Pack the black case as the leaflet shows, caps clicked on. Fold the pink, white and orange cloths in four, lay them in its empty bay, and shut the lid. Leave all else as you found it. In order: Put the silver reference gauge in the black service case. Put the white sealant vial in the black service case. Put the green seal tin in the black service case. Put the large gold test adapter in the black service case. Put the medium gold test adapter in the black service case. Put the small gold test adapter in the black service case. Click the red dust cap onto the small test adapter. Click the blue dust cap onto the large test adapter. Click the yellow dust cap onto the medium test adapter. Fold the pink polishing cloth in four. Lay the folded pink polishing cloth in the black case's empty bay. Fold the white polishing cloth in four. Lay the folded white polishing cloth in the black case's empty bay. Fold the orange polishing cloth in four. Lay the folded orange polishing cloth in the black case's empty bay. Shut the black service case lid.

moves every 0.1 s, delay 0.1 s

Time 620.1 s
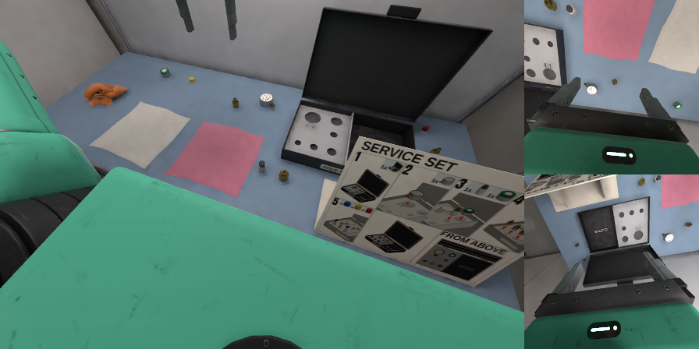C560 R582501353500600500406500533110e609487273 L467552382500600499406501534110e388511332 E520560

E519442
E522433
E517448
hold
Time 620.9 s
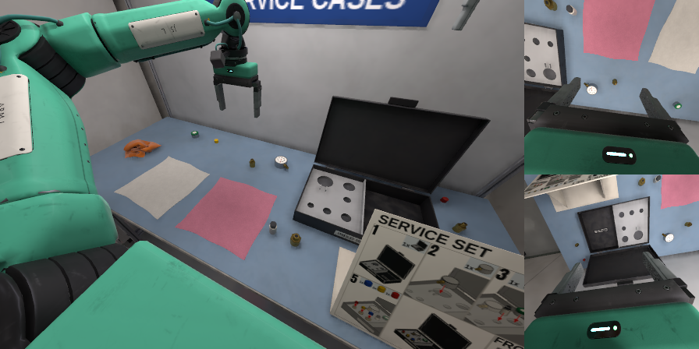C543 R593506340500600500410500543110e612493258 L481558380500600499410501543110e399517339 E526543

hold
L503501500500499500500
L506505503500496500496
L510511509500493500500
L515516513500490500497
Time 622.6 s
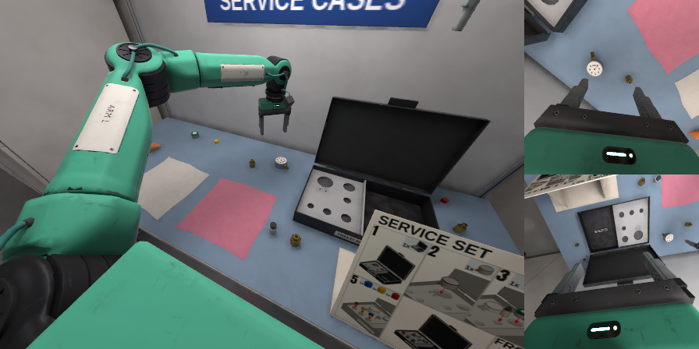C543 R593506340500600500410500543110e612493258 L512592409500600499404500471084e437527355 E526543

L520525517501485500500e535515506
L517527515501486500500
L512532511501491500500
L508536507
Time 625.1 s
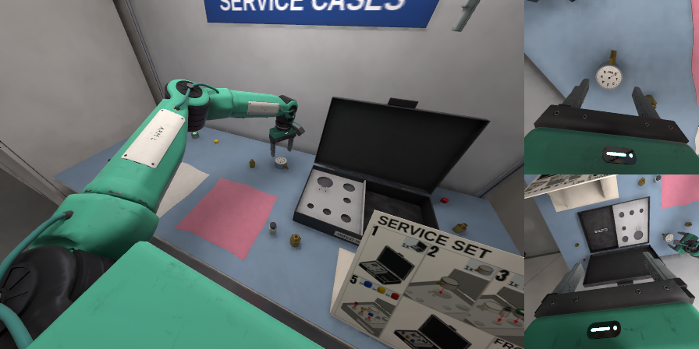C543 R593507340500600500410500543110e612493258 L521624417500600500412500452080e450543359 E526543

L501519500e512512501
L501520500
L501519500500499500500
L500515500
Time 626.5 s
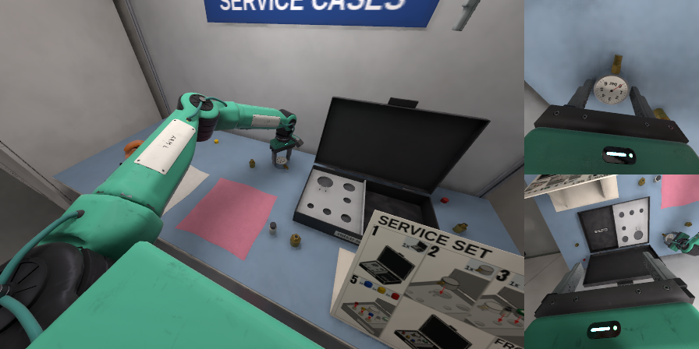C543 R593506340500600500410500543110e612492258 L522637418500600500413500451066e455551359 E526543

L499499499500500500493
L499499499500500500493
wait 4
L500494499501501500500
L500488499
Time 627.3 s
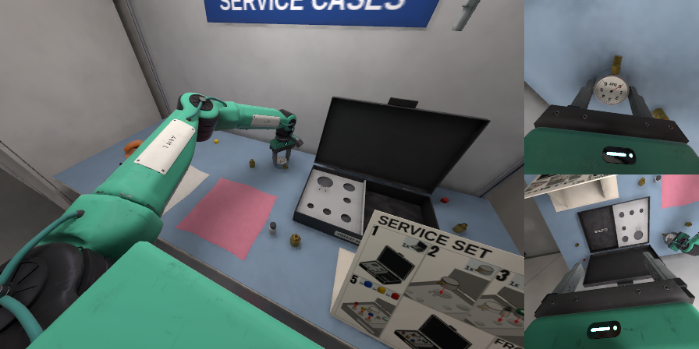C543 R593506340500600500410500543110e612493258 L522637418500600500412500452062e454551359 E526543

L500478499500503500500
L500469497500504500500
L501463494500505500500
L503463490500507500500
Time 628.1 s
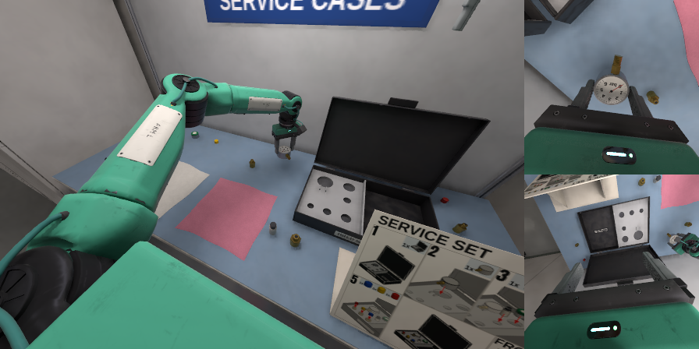C543 R593506340500600500410500543110e612492258 L524617413500600500405500470062e450540358 E526543

L511495476500516500500
L511496475500516500500
L511496474500516500500
L511497475500516500500
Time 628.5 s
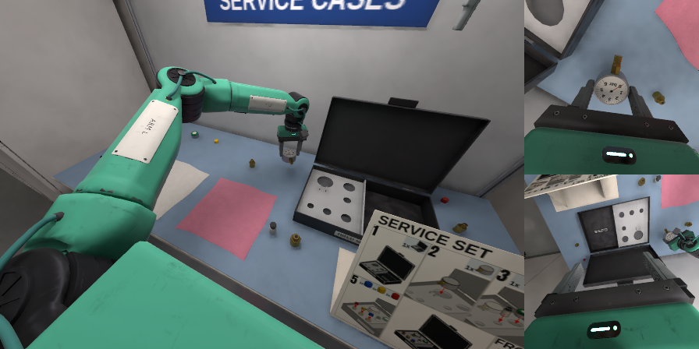C543 R593506340500600500410500543110e612492258 L529615401500600501400500498062e449536357 E526543

L512497477500516500500
L515498478500516500500
L522498478500514500500
L529499478500511500500
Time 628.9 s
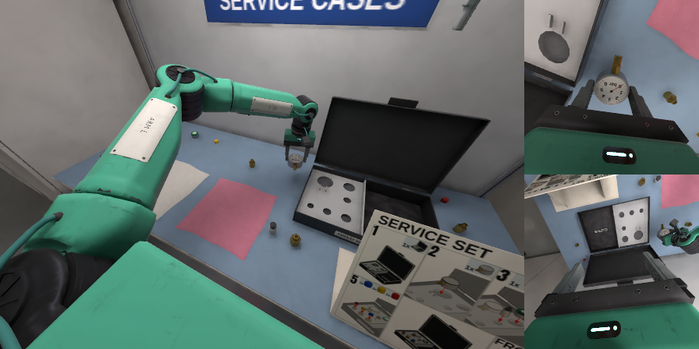C543 R593506340500600500410500543110e612492258 L536615392501600501402500522062e452536357 E526543

L534501480500508500500e534503497
L537502483500507500500
L538502484500508500500
L537502485500508500500
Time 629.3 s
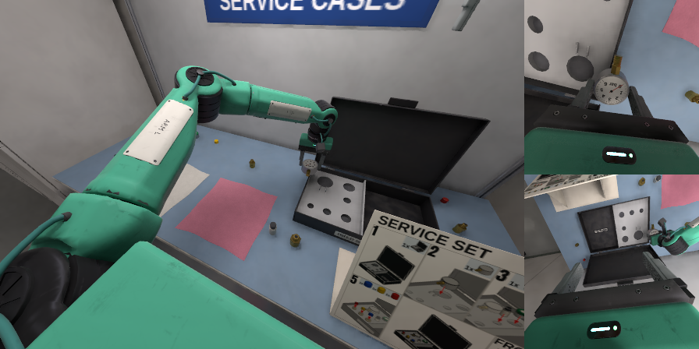C543 R593506340500600500410500543110e612493258 L549616385500600500406500533062e462536356 E526543

L531506488500506500500
L523510491500504500500
L511511495
L503508499
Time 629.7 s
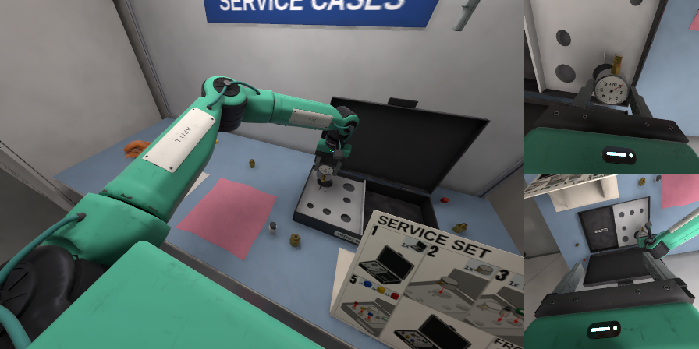C543 R593506340500600500410500543110e611492258 L563619380500600500409500542062e475541353 E526543

L499504500501500499500
hold
hold
hold
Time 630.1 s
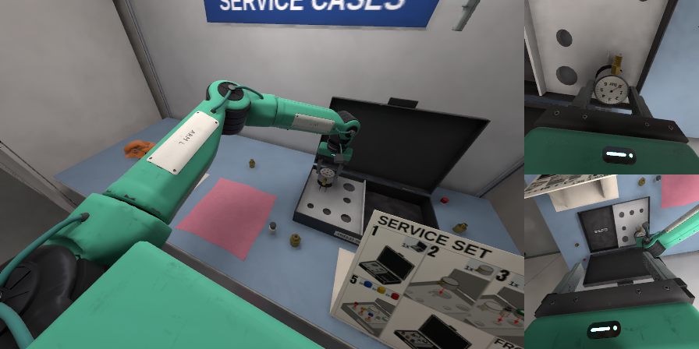C543 R593506340500600500410500543110e612493258 L564622380500600501409500542062e476543353 E526543

L500502499
L501506499
L501508499499500501500
L501506499
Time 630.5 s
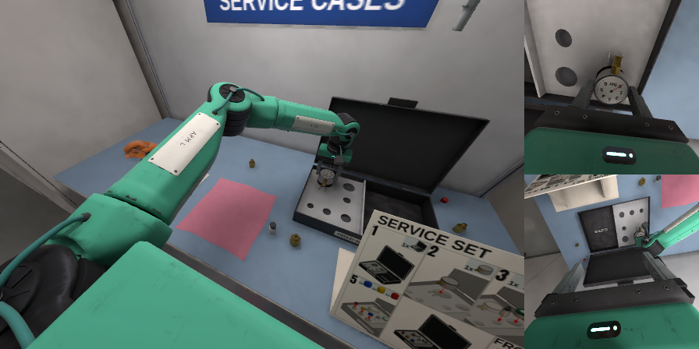C543 R593506340500600500410500543110e611493258 L564625380500600500410500543062e478544353 E526543

L500503498500500500500
hold
hold
hold
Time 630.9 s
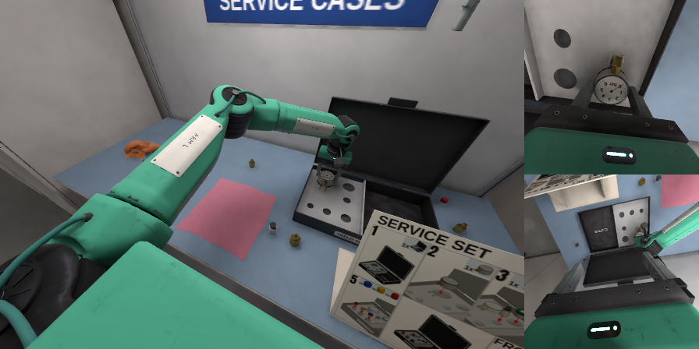C543 R593506340500600500410500543110e611493258 L565626379500600500410500543062e478545353 E526543

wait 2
L499499499
hold
L499500499
L499502499
L499502500
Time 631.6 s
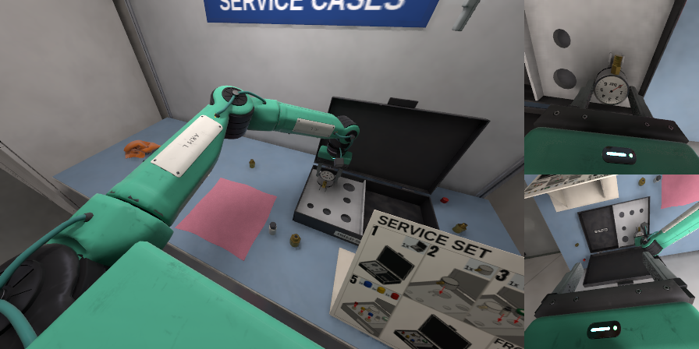C543 R593506340500600500410500543110e611493258 L565626379500600500410500543062e478545353 E526543

L499502500
L499502499
L500503499
L500503499
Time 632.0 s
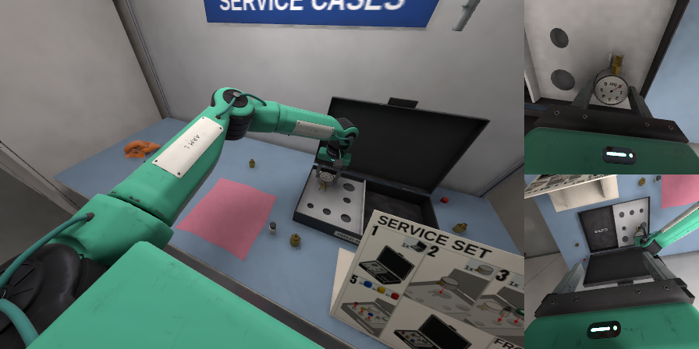C543 R593506340500600500410500543110e611493258 L565628380500600500410500543062e479547353 E526543

L499503499
L499502499
L499502499
L499503499
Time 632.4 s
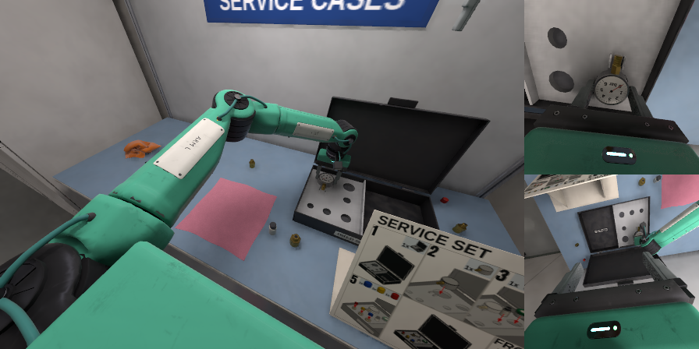C543 R593506340500600500410500543110e611493258 L565630380500600500410500543062e479548353 E526543

L499503499
L499498499
hold
hold
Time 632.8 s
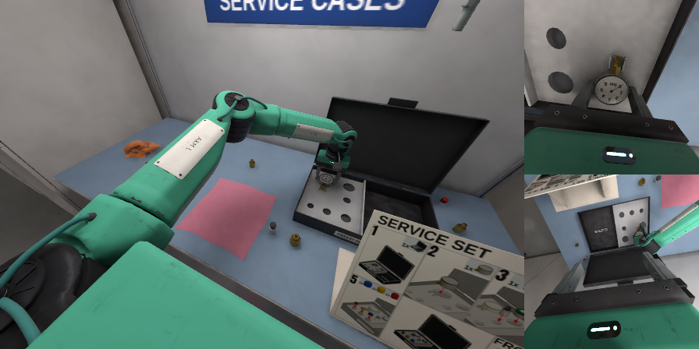C543 R593506340500600500410500543110e611493258 L565631380500600500409500543062e479548353 E526543

hold
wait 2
L499499500500500500514
L498499500500500500512
hold
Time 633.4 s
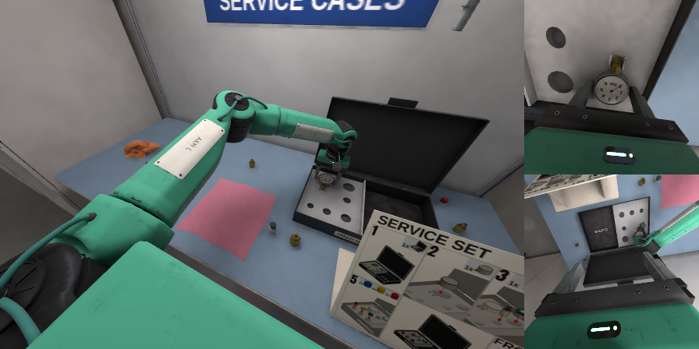C543 R593506340500600500410500543110e611493258 L565631380500600500410500543074e479548353 E526543

L499499499
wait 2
L499498499
L499494499
L499488499
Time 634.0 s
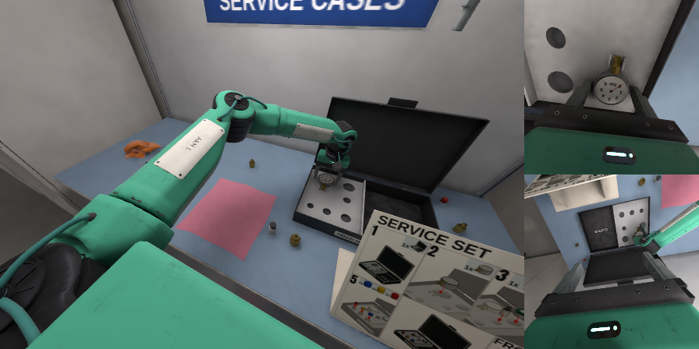C543 R593506340500600500410500543110e611493258 L565630380500600500410500543074e479548353 E526543

L499478499
L497469497500500499497
L489466490
L479470482500500500495
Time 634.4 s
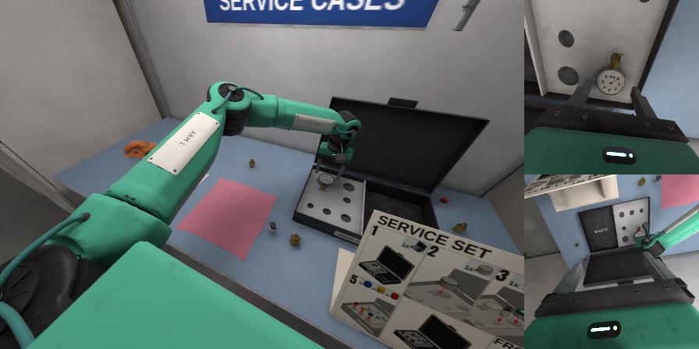C543 R593507340500600500410500543110e611493258 L563618378500600500410500543071e474541354 E526543

L471480476
L465490472500500500496e467482504
L463495470
L463495470499500500496
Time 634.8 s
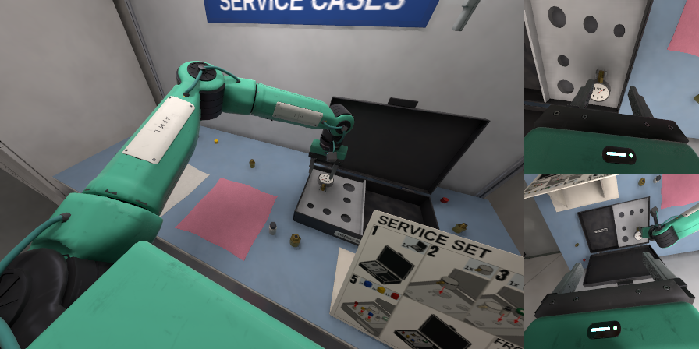C543 R593506340500600500410500543110e612493258 L549613367501600501410500543064e459532355 E526543

L464495470
L464496470500500500497
L464497469e470490498
L464498469499500501497e471491497
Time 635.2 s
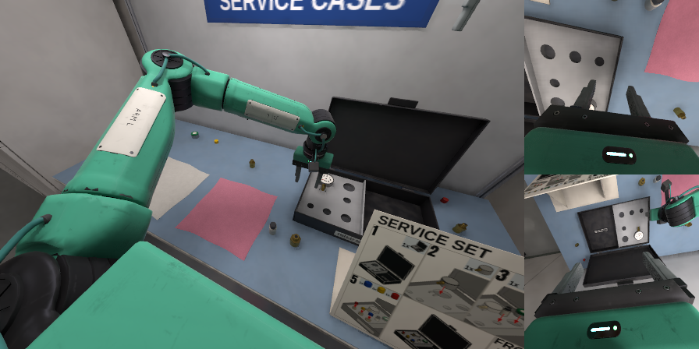C543 R593506340500600500410500543110e612493258 L535611355501600501410501543057e447528356 E526543

L465500468e472496498
L465503468e474497497
L466506468
L468508467500500500497
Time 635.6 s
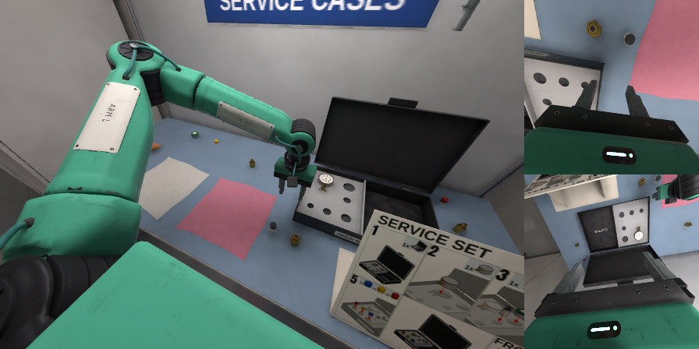C543 R593506340500600500410500543110e612492258 L520612342500600501410500543054e434524354 E526543

L472509470
L476508474
L483505481e492500499
L490503489e497499499
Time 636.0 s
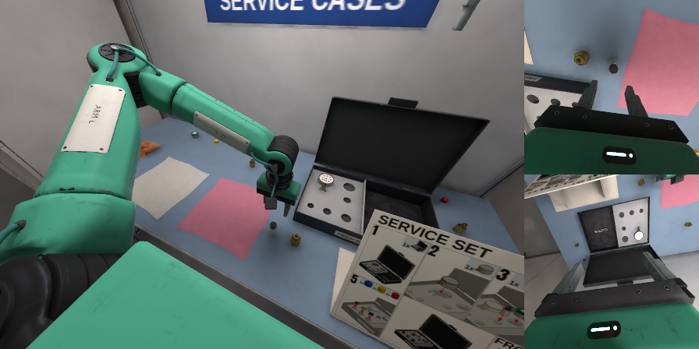C543 R593506340500600500410500543110e612493258 L508616329501600501410500543051e425525353 E526543

L496501494
hold
L500499499
hold
hold
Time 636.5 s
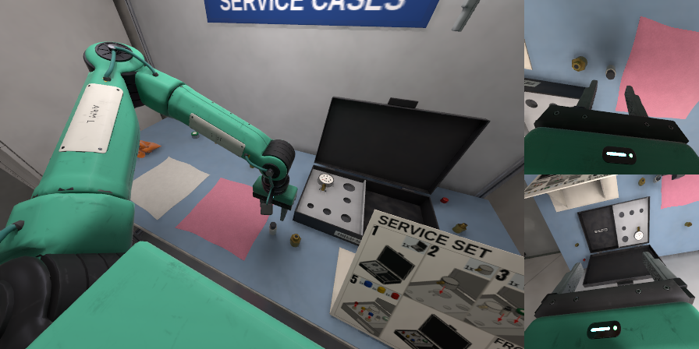C543 R593506340500600500410500543110e612493258 L507616328500600500410500543051e425525353 E526543

hold
hold
L501500499
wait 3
L499503499
L499507499
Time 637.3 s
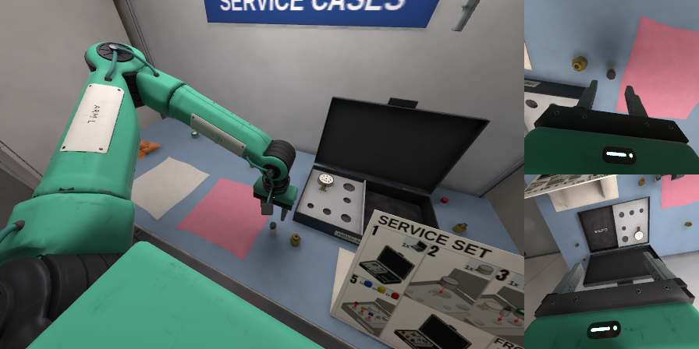C543 R593506340500600500410500543110e612493258 L507616328500600500410500543051e425525353 E526543

L500514498
L501520498499499500497
L500525498
L500526498500500500497e510514506
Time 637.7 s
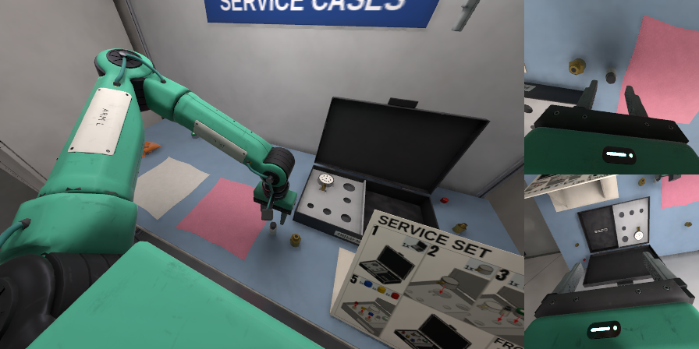C543 R593506340500600500410500543110e612493258 L507622328500600500409500542048e427529354 E526543

L500525498e511512505
L500522498e510512504
L500516499
L500509499
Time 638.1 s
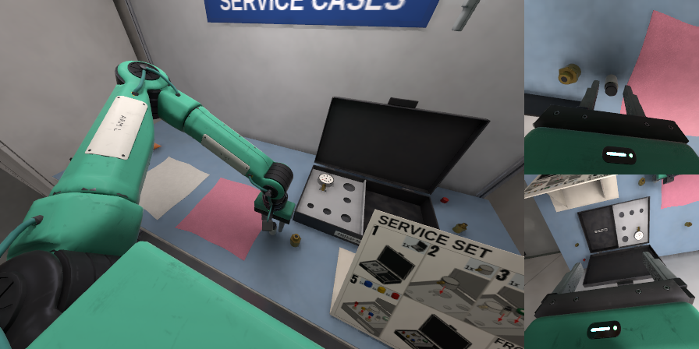C543 R593506340500600500410500543110e612493258 L507635327500600500409500542045e431535357 E526543

hold
L499500499
hold
hold
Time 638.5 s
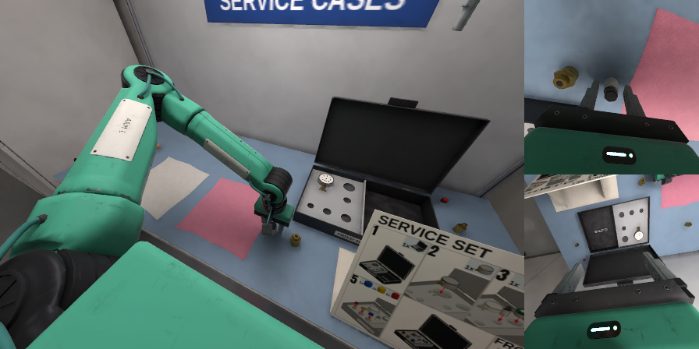C543 R593506340500600500410500543110e612493258 L507636327500600500409500542045e431536357 E526543

L500499499500500500495
hold
L500499499500500500495
hold
L500499499500500500495
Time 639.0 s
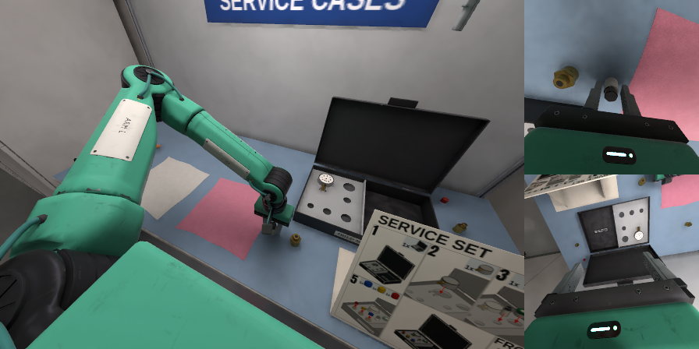C543 R593506340500600500410500543110e612493258 L507636327500600499409500542035e431536357 E526543

hold
L500500499501500500495
hold
L500500499500500500495
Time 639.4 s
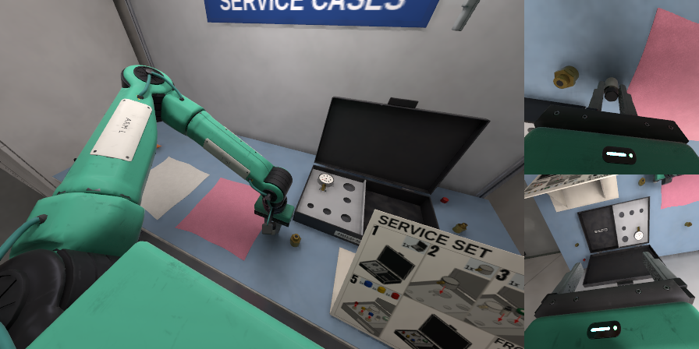C543 R593506340500600500410500543110e612493258 L507636327500600500409500542026e432536357 E526543

hold
L500500499500500500495
hold
hold
L500495499
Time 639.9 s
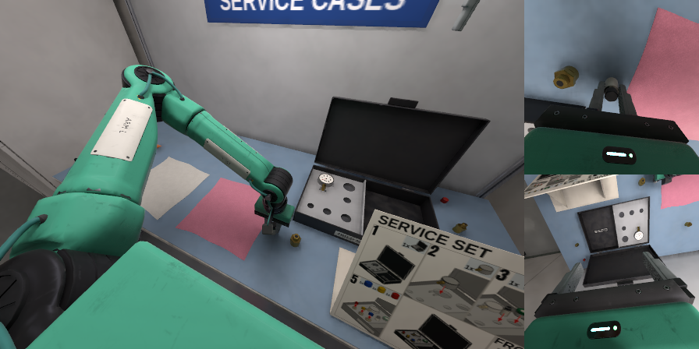C543 R593506340500600500410500543110e612493258 L507636327500600500409500542025e432536357 E526543

L499489499
L499480499
L501472499
L505466501
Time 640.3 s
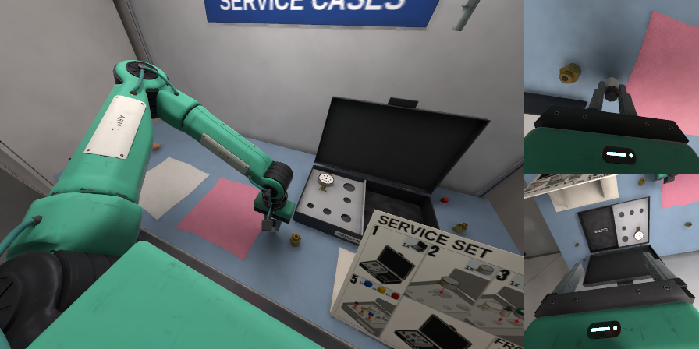C543 R593506340500600500410500543110e612493258 L508628327500600500409500542025e429532355 E526543

L510464504e500481494
L520472509e511485497
L530483514e522493501
L535491516e529499503
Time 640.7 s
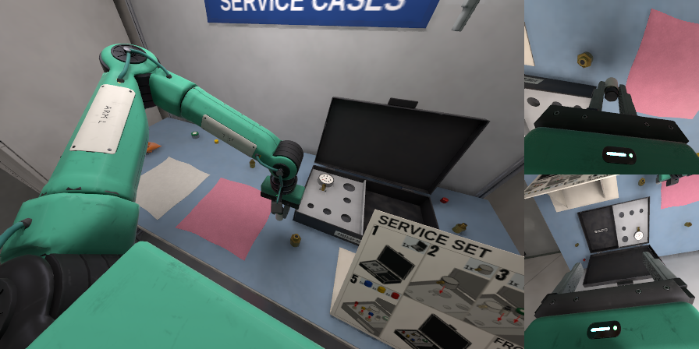C543 R593506340500600500410500543110e612493258 L516617332500600500409500542025e433525354 E526543

L536496517e531503503
L536498517e530506503
L536497517e531506502
L536497517e532506501
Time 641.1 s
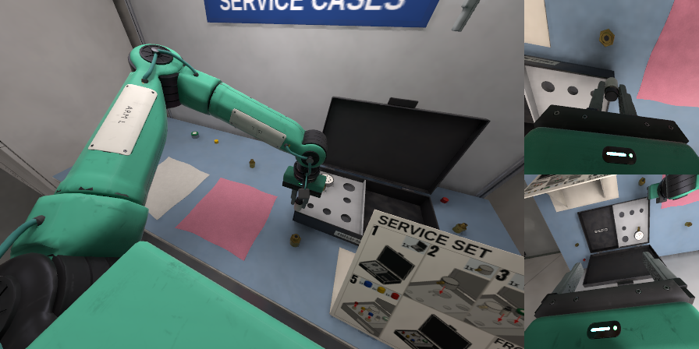C543 R593506340500600500410500543110e612493258 L532615340500600499409500542025e446527355 E526543

L537498517e532507500
L537499516
L537499514
L538500512
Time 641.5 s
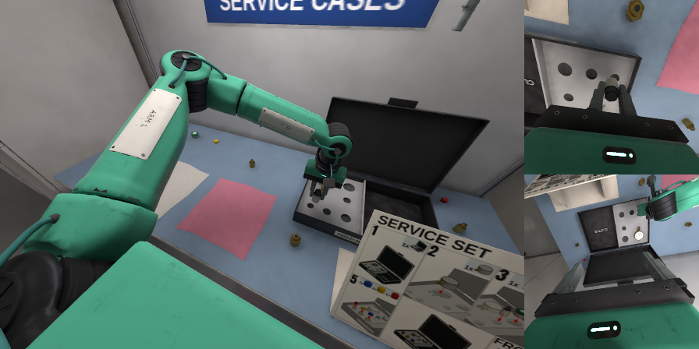C543 R593506340500600500410500543110e612493258 L547615346500600499409500542025e457529355 E526543

L538501511
L538502509
L539502509
L539502509
